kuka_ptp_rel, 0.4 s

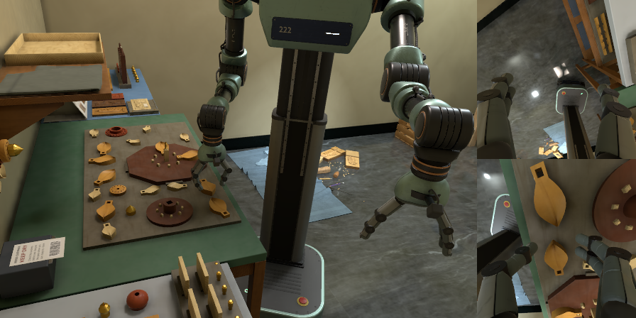R joints -27 4 112 3 -85 62, 264 -254 72, 0 -1 -100, 49 -87 1, 59, tips 0 -38 145, 12 37 146, -12 37 146. L joints 51 0 47 0 -98 90, 655 238 262, 0 0 -100, 0 -100 0, 126, tips 0 75 145, 12 -74 147, -12 -74 147. Torso joints 873. Base. Camera 1281 6 720, -87 -15 -47, -19 98 5

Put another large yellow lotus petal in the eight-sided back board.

R: PTP_REL {A1 7.04, A2 -7.49, A3 -6.87, A4 -6.65, A5 -0.19, A6 -10.57}
R: GRIP(60.5)
L: PTP_REL {A1 -0.22, A2 -0.03, A3 0.48, A4 -0.03, A5 -0.23, A6 0.02}
